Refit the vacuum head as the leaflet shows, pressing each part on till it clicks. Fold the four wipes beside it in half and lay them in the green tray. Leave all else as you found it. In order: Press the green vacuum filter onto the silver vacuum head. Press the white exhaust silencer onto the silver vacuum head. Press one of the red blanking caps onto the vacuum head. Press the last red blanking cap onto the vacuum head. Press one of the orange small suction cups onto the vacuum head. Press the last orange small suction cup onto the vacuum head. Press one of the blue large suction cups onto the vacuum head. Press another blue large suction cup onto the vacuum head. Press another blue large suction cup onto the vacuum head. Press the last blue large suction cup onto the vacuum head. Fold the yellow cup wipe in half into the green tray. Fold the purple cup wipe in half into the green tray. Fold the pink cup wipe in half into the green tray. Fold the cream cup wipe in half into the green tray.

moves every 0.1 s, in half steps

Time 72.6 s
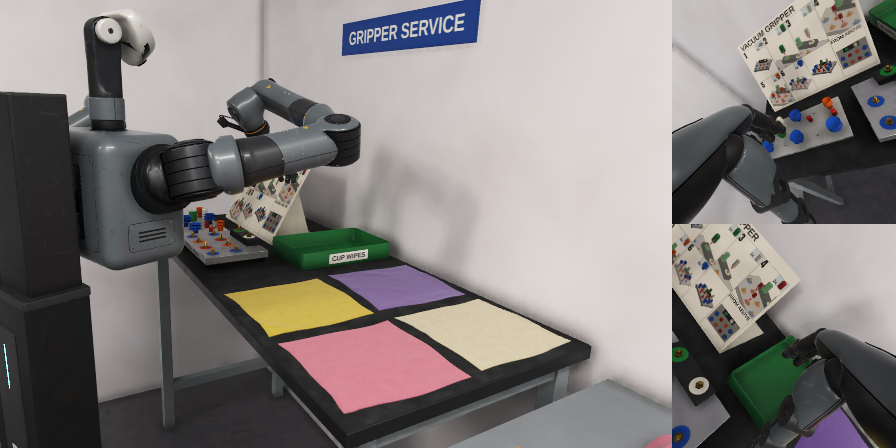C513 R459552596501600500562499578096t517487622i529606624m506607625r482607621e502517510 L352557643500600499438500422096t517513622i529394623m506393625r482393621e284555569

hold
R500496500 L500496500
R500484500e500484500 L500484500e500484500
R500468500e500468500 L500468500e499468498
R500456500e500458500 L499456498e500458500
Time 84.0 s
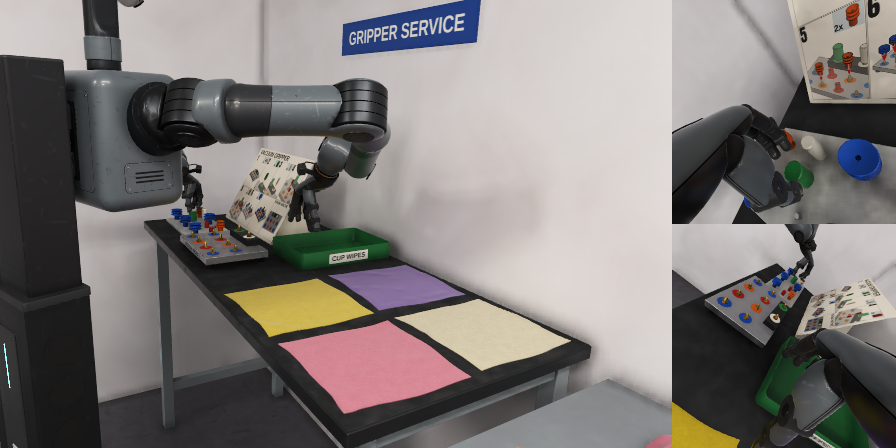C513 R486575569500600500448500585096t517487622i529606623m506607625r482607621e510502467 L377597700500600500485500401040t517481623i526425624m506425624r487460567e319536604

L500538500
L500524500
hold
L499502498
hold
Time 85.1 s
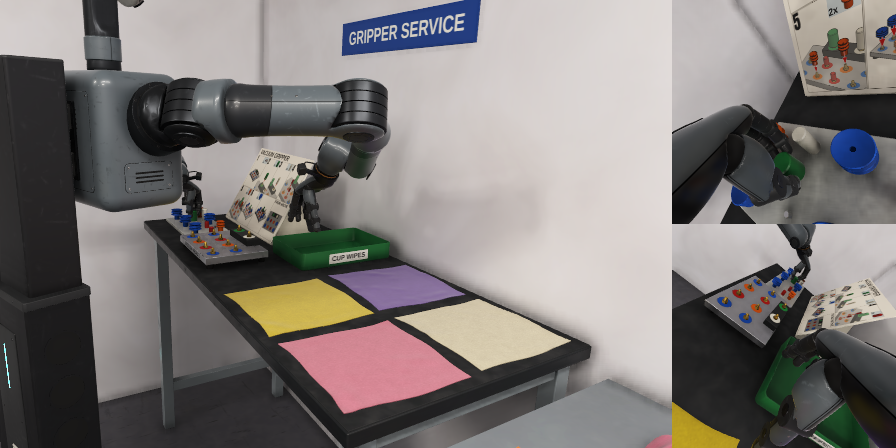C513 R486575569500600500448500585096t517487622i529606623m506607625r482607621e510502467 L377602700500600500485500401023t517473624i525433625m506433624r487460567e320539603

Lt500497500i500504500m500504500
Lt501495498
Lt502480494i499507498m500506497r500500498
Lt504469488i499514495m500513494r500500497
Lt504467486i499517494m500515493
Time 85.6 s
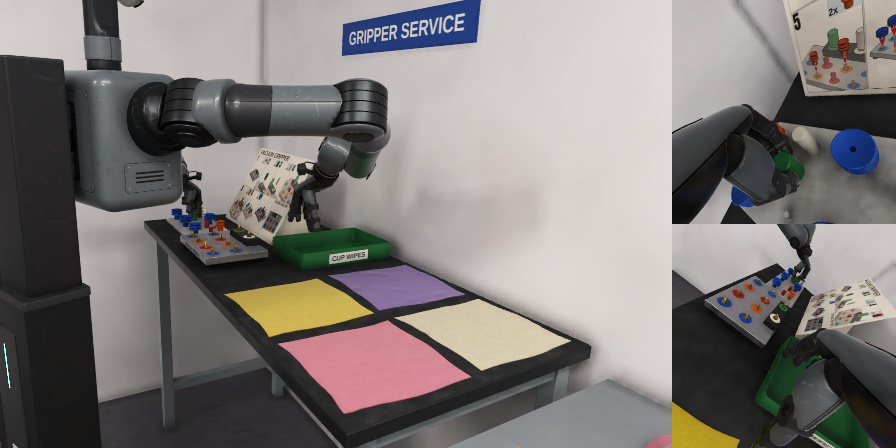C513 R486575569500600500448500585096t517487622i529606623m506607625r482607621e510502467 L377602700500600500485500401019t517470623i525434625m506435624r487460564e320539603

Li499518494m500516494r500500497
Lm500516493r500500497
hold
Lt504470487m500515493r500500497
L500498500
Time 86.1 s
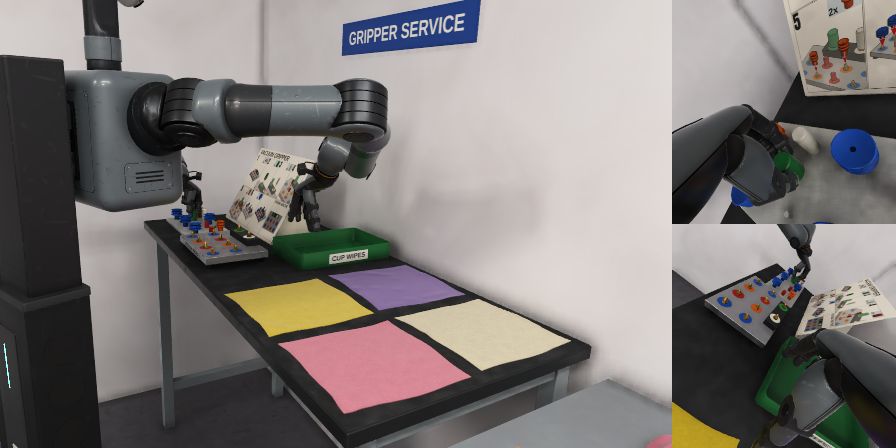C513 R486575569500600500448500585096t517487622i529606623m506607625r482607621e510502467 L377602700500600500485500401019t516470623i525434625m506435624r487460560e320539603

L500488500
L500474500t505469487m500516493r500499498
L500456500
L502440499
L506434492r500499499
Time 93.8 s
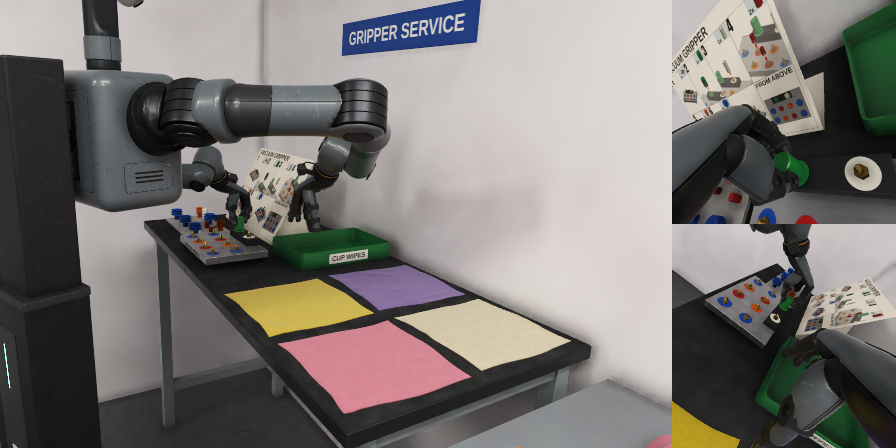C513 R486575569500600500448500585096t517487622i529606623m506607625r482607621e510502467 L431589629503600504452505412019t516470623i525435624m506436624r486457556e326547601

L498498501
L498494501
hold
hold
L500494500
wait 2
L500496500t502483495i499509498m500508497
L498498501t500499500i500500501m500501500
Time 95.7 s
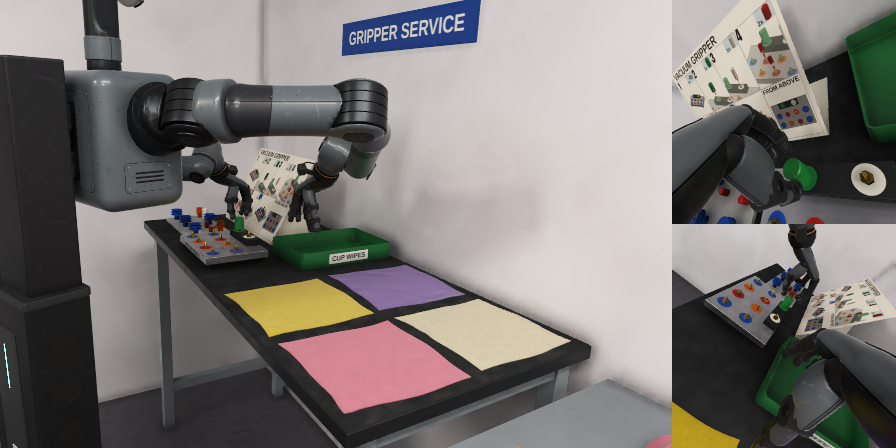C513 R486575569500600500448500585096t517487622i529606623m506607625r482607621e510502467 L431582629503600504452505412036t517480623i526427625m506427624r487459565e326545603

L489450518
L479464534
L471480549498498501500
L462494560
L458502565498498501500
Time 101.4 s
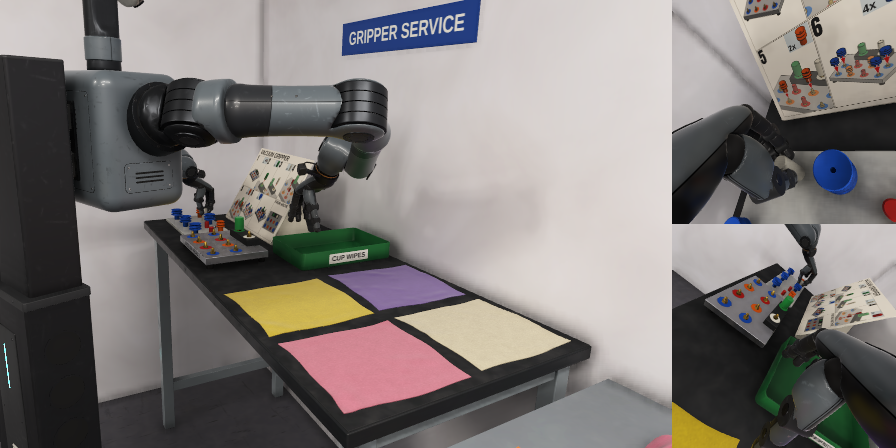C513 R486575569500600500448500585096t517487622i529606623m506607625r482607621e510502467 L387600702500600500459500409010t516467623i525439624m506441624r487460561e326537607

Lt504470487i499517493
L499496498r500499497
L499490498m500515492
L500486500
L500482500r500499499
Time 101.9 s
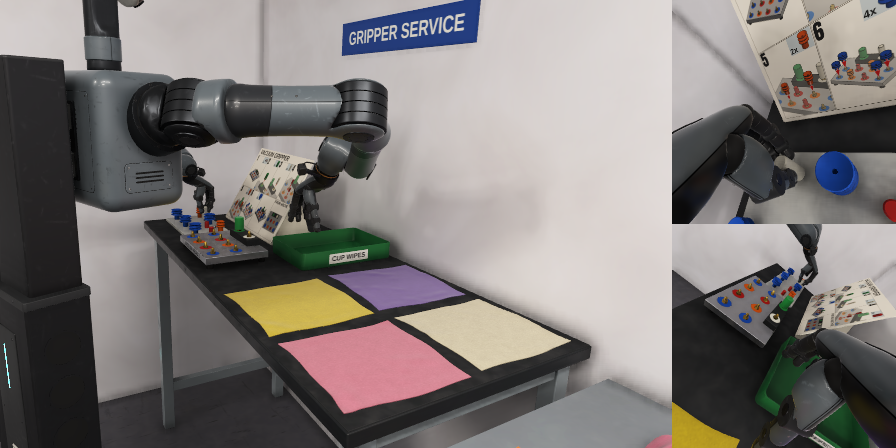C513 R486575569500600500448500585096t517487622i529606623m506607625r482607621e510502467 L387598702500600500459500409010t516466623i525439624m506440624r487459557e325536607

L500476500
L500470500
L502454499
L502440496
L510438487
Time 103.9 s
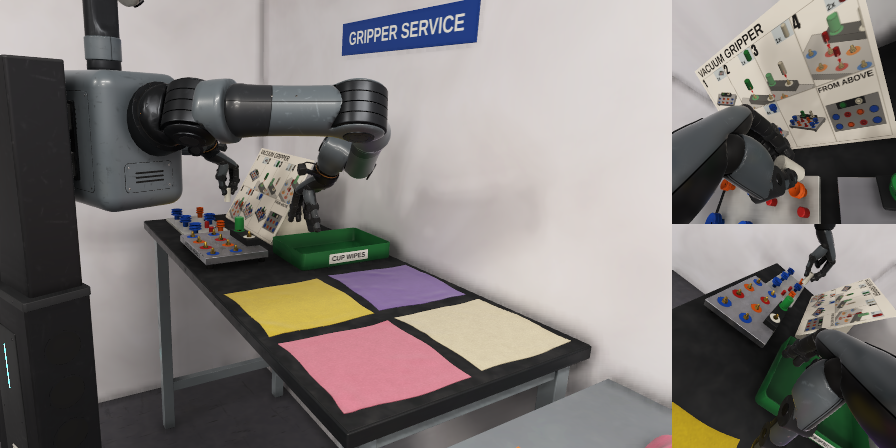C513 R486575569500600500448500585096t517487622i529606623m506607625r482607621e510502467 L418572653500600500451500413010t516466623i525439624m506440624r487458557e318531606

L538500433500504500500
L539500432500504500500
L540500434498504501500
L540500434498504501500
L539500435500504500500
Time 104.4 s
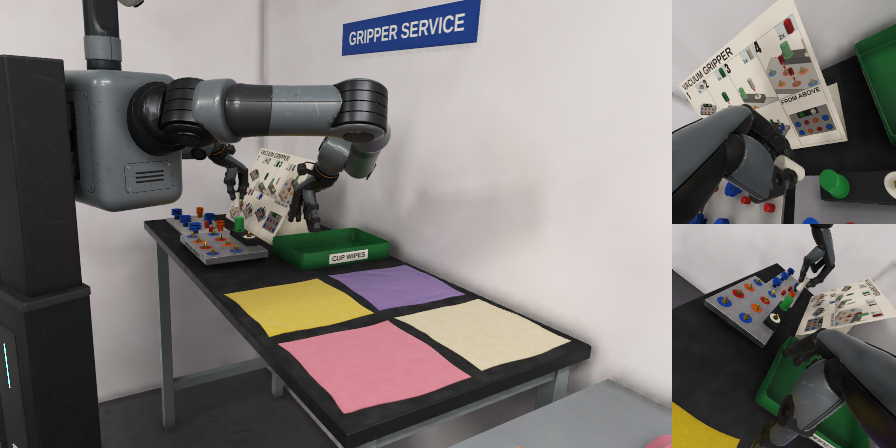C513 R486575569500600500448500585096t517487622i529606623m506607625r482607621e510502467 L429572635500600500448500414010t516466623i525439624m506440624r487458557e325537606

L539502435500504500500t505470487i499518493r500499500e534516505
L539502432e538516507
L539500432500504500500
L537502436
L534508442497504500500
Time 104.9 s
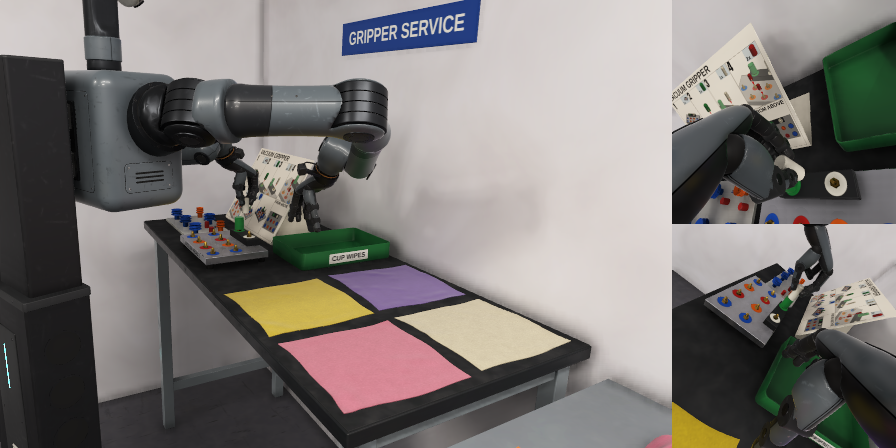C513 R486575569500600500448500585096t517487622i529606623m506607625r482607621e510502467 L439572617500600501446500416010t517466623i525439624m506441624r486457557e335542607

L526524457
L515540474500502500500
L506540489
L500530497
L498516501
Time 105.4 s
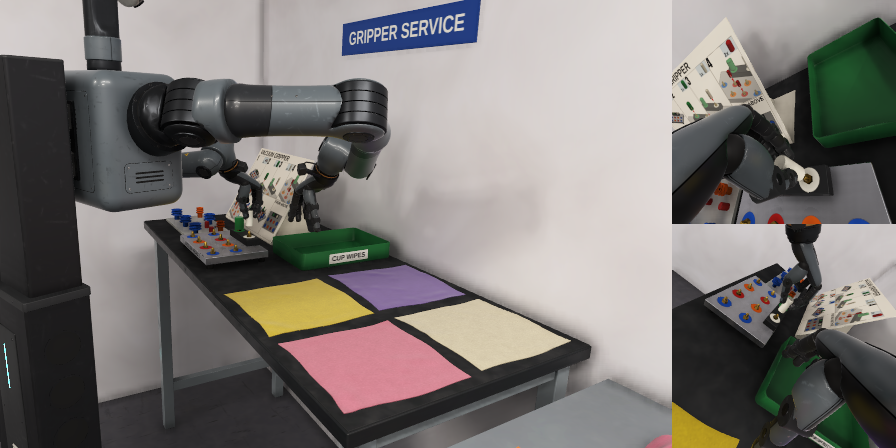C513 R486575569500600500448500585096t517487622i529606623m506607625r482607621e510502467 L442581612500600500445500417010t517466623i525439624m506441624r486457557e339547605

hold
hold
hold
L500502500
L500506500502500499500
L499508498
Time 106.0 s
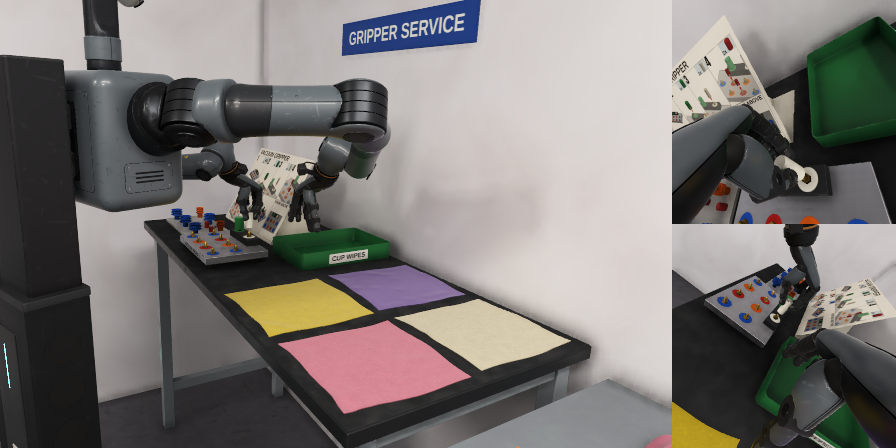C513 R486575569500600500448500585096t517487622i529606623m506607625r482607621e510502467 L442582612500600501445501417010t517466623i525439624m506441624r486457557e338547605

L497508500502500499500
L497508500502500499500
L500508500502500499500
L500506500
L500506500
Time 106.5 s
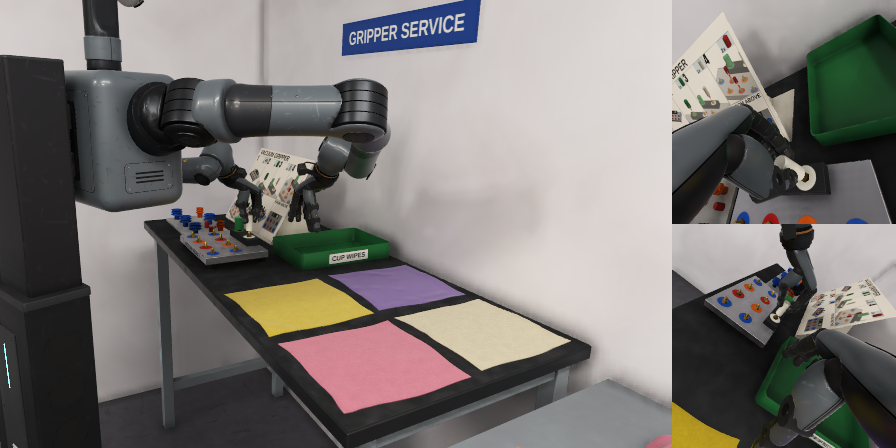C513 R486575569500600500448500585096t517487622i529606623m506607625r482607621e510502467 L441584612501600502445502417010t517466623i525439624m506441624r486457557e337548604

L500508500
L500508500
L500508500
L500508500
L500508500
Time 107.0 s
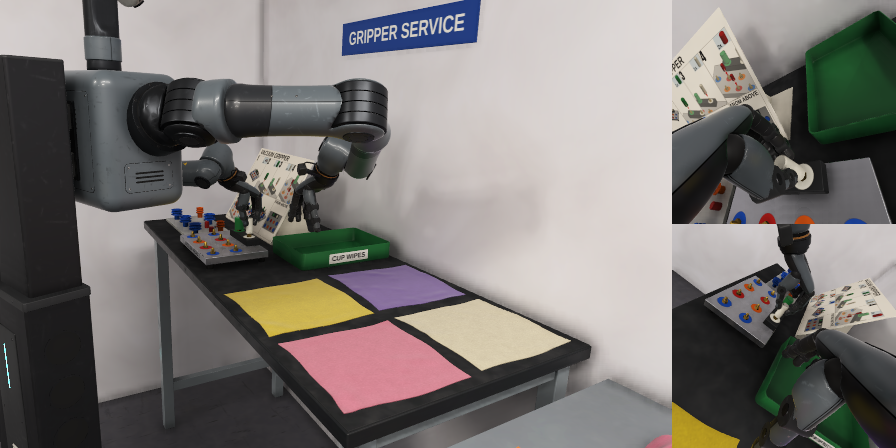C513 R486575569500600500448500585096t517487622i529606623m506607625r482607621e510502467 L442586612501600502445502417010t517466623i525439624m506441624r486457557e337549604

L499506498
L499506498
L500506500
L500508500
L500510500
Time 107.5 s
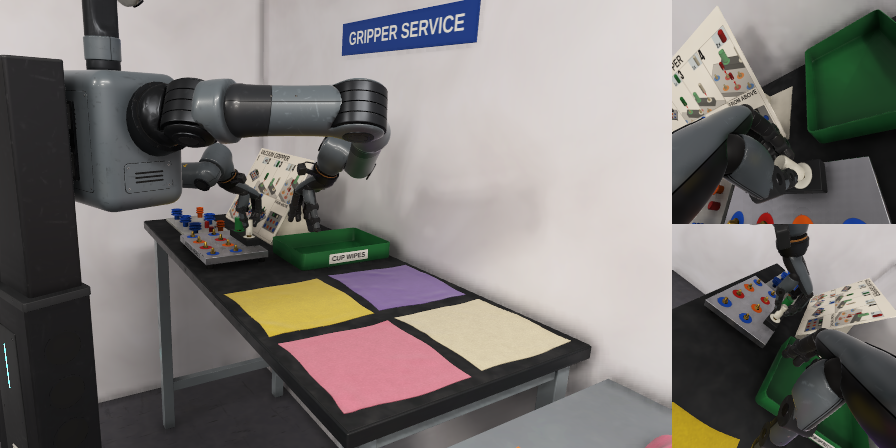C513 R486575569500600500448500585096t517487622i529606623m506607625r482607621e510502467 L442587612502600502445503417010t517466623i525440624m506441624r486457557e337549603

L500514500500500500500e498498501
L500516500
L500518500
L498522501
hold
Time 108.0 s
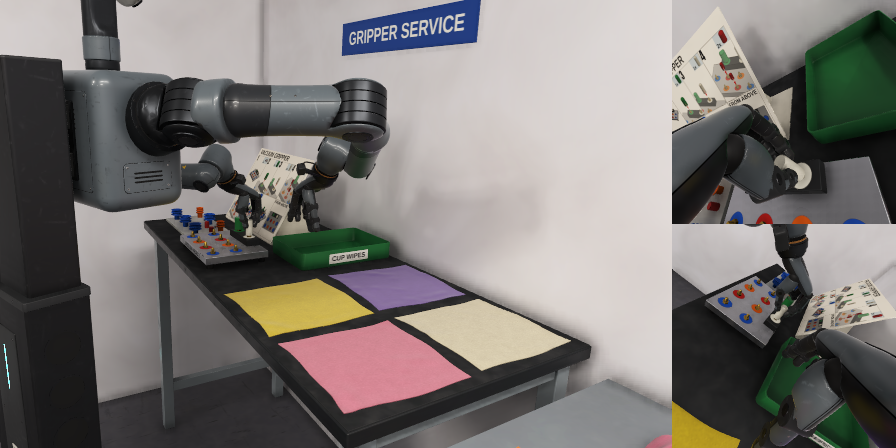C513 R485575569500600500448500585096t517487622i529606623m506607625r482607621e510502467 L442587612502600503445504417010t517467623i525440624m506441624r486457557e337549604

Lt504469486i499517493m500514493
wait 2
L500516500
L500512500
L500506500
L500502500
L500498500
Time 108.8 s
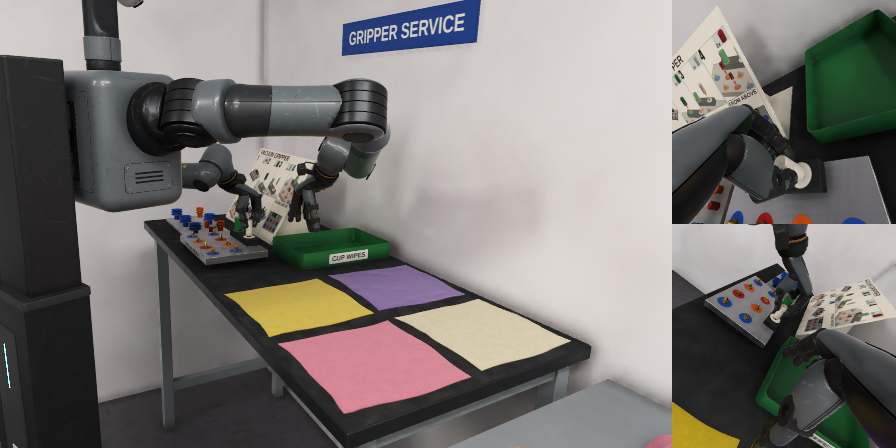C513 R486575569500600500448500585096t517487622i529606623m506607625r482607621e510502467 L441587612502600502445503417010t517467623i525440624m506441624r486457557e337549604

L500494500
hold
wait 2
L500498500t502484494i499509497m500508496
L500500500t500501500i500501500m500501500
Li500499500m500499500
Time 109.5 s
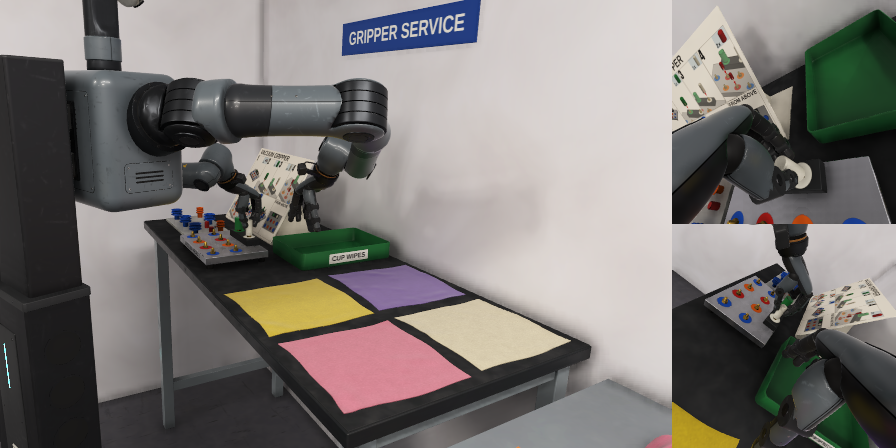C513 R486575569500600500448500585096t517487622i529606623m506607625r482607621e510502467 L442587612502600502445503417013t517469623i525439625m506440624r486457557e337549604

L500500500t500501500i500498500m500498500
Lt500501500i500498500m500497500
Lt500502500i500497500m500497500
Lt500504500i500496500m500495500r500501504
L500500500r500501505
L500490500r500501505
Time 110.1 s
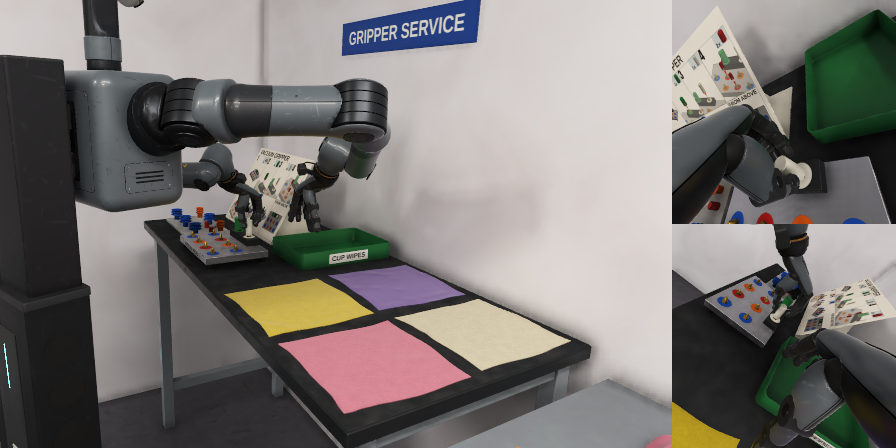C513 R486575569500600500448500585096t517487622i529606623m506607625r482607621e510502467 L442587612502600502445503417022t516473623i525434625m506434624r487458560e337549604

L500476500r500501505
L500456500r500501504
L497444503r500501504
L488448513501506502500
L478462527501512502500e471466512
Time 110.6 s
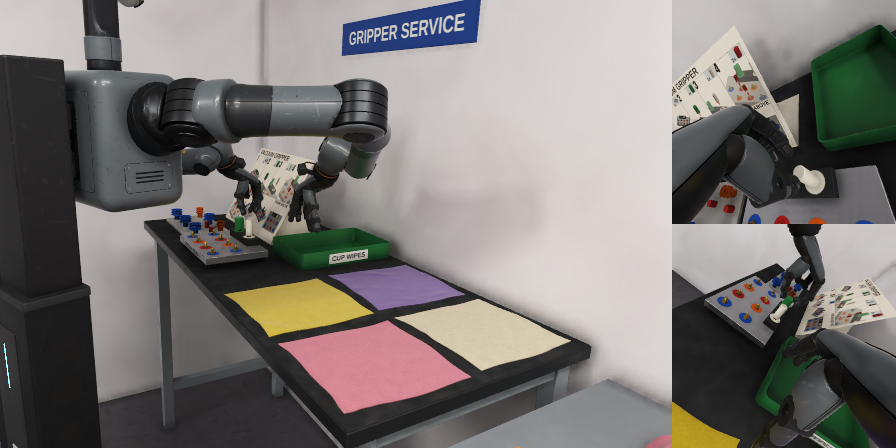C513 R486575569500600500448500585096t517487622i529606623m506607625r482607621e510502467 L441576613501600502443503418024t516474623i525433625m506433624r487459566e337545606

L467480544498518501500e447460506
L458494555498522501500e433458499
L454502560500524500500e431458493
L454502560500524500500e437456491
L454502560500524500500e444454490
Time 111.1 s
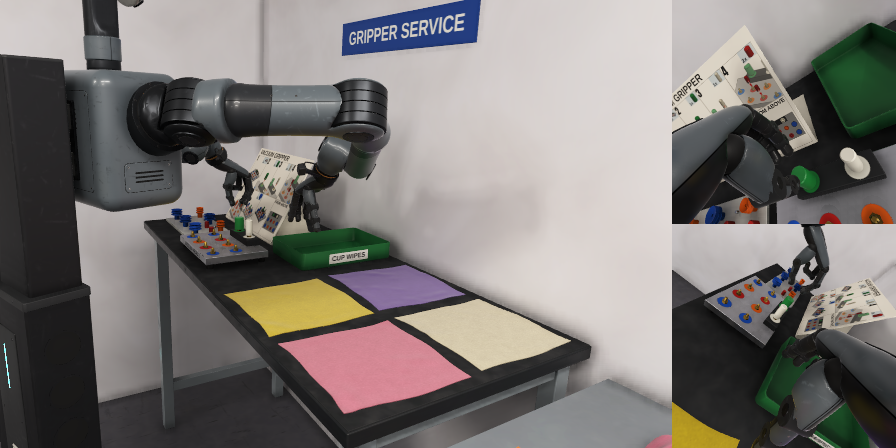C513 R486575569500600500448500585096t517487622i529606623m506607625r482607621e510502467 L430574628501600502428502431024t516474623i525433625m506433624r487459567e321534606

L456502559500524500500e452454491
L454502560500524500500e461454491
L454502560498522501500e468454493
L454502560498522501500
L456502562500524500500
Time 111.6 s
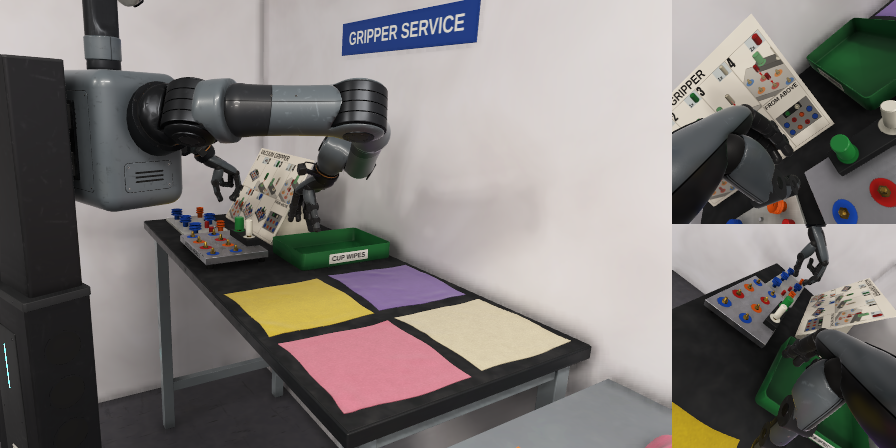C513 R486575569500600500448500585096t517487622i529606623m506607625r482607621e510502467 L418575644500600501414500448024t516474623i525433625m506433624r487459567e311522604

L457502561500524500500
L456502559500524500500
L454502560500524500500
L454502560500524500500
L456510556500522500500
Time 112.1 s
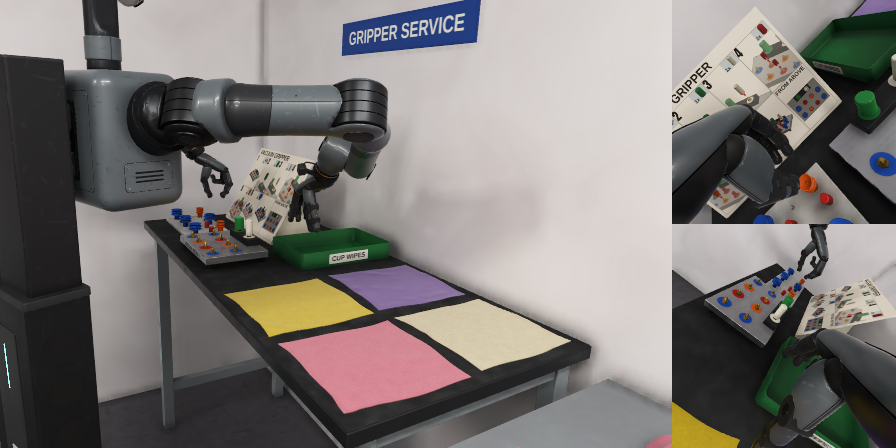C513 R486575569500600500448500585096t517487622i529606623m506607625r482607621e510502467 L406575661501600500405501469024t516474623i525433625m506433624r487459567e310516604

L462522551498520501500
L467536547500518503500
L470548542501514502500
L472556538500512500500
L473552533500512500500
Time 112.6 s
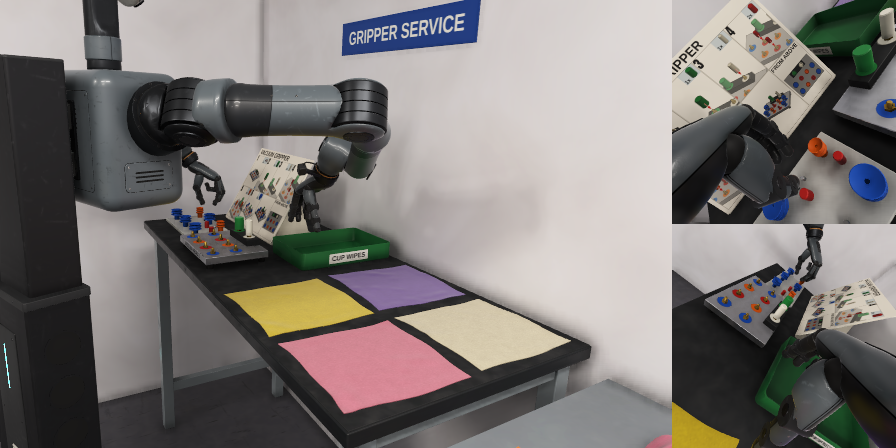C513 R486575569500600500448500585096t517487622i529606623m506607625r482607621e510502467 L397586674500600499401500484024t516474623i525433625m506433624r487459567e315524606

L481538524501508502500
L490524516503504500500
L495510507
L498502501
hold
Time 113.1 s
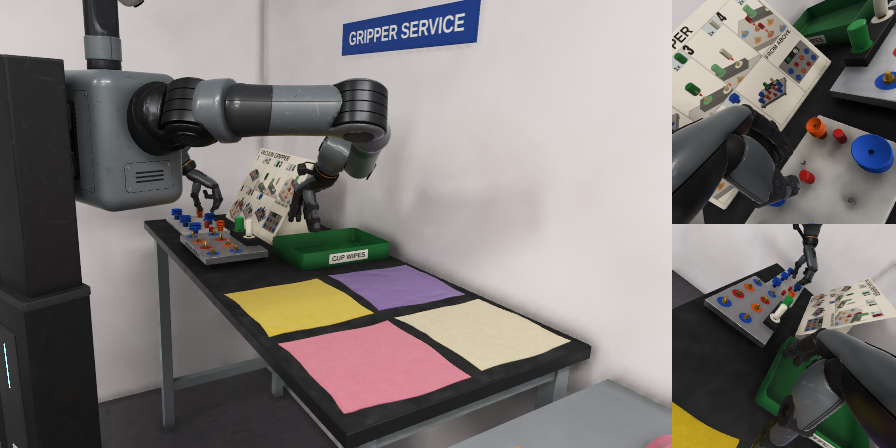C513 R486575569500600500448500585096t517487622i529606623m506607625r482607621e510502467 L395592678500600500401500489024t516474623i525433625m506433624r487459567e319527607

hold
L499504498
L499510498
L499518498
L499524498
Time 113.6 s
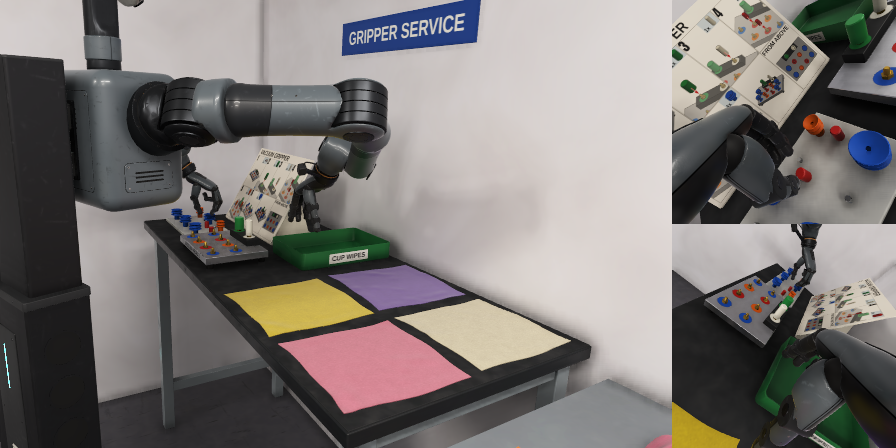C513 R486575569500600500448500585096t517487622i529606623m506607625r482607621e510502467 L394594677500600500401500489024t516474623i525433625m506433624r487459567e319528607

L499528498
L500530497
L500530497
L499526498
L500520500
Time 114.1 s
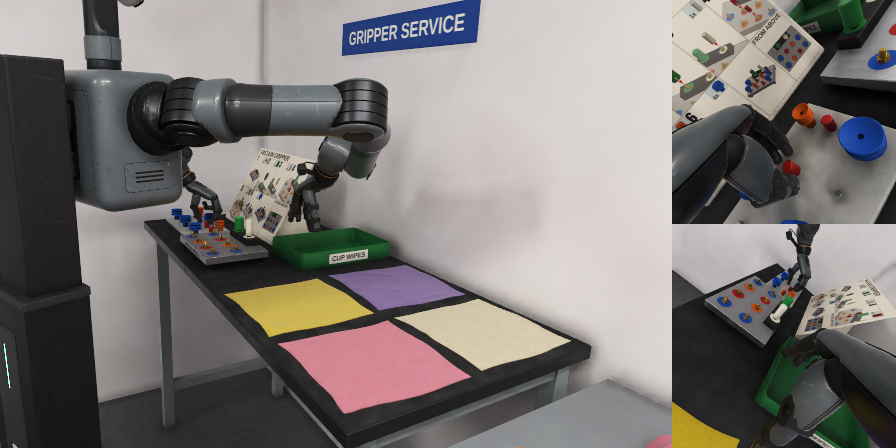C513 R486575569500600500448500585096t517487622i529606623m506607625r482607621e510502467 L394602677500600500401500489024t516474623i525433625m506433624r487459567e320532606

L500514500
hold
hold
hold
Lt500496501i500505500m500504501
hold
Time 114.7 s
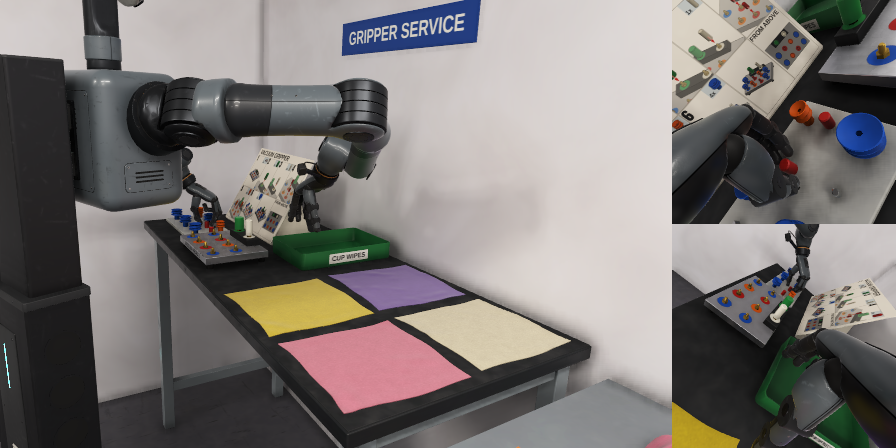C513 R486575569500600500448500585096t517487622i529606623m506607625r482607621e510502467 L394603677500600500401500489020t516472624i525435625m506435625r487459567e321533606

Lt500496500i499506500m500505500
Lt500494500i499506500m500506500
Li499506500m500506500
Lt500495500i499506500m500506500
Lt500498499i500502499m500501499
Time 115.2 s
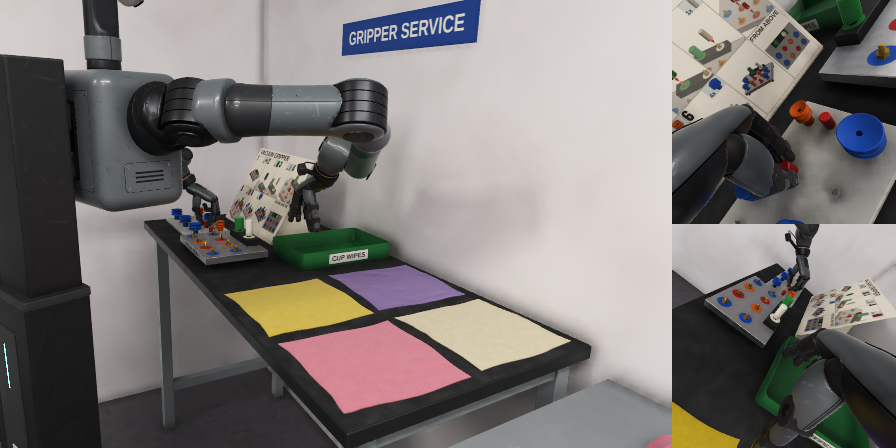C513 R486575569500600500448500585096t517487622i529606623m506607625r482607621e510502467 L394603677500600500401500489009t516468624i524442626m506442626r487459567e321533606

Lt502486495i499507497m500506496r500500499
Lt503473489i499513494m500511493r500500497
Lt505465484i499518492m500516492
Lr500500497
Lt505468485r500500497
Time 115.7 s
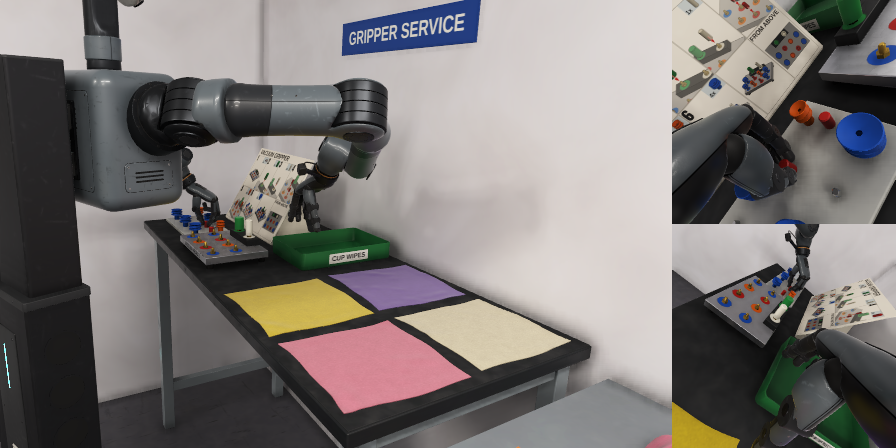C513 R486575569500600500448500585096t517487622i529606623m506607625r482607621e510502467 L394603677500600500401500489005t516464623i524442625m506443624r487459563e321533606

hold
Li499518492r500500497
hold
L500494500r500500497
L500484500
L500466500
